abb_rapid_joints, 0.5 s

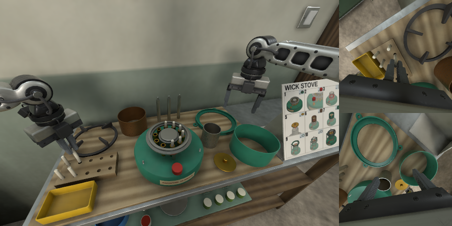R joints 107 55 -101 79 -81 94 -120, 502 -356 183, 0 0 -100, -59 -81 0, 90. L joints 105 53 -108 101 -82 83 -81, 453 257 116, 0 0 -100, 80 -60 0, 9. Torso joints 382. Base. Camera 127 -14 453, 81 -14 -58, -17 -99 0
T_ROB_R: MoveAbsJ [106.8,54.6,-101.1,79.1,-81.2,94.3,-120.1], vmax, fine, tool0;
T_ROB_R: g_MoveTo 90.0;
T_ROB_L: MoveAbsJ [104.6,53.0,-107.7,100.7,-82.5,82.6,-81.1], vmax, fine, tool0;
T_ROB_L: g_MoveTo 8.7;
Set_torso [382.4];
Set_base [0.0,0.0,0.0];

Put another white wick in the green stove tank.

T_ROB_L: MoveAbsJ [110.3,39.2,-102.8,94.7,-74.4,89.0,-73.3], vmax, fine, tool0;
T_ROB_L: g_MoveTo 5.8;
Set_base [-0.1,0.0,0.0];
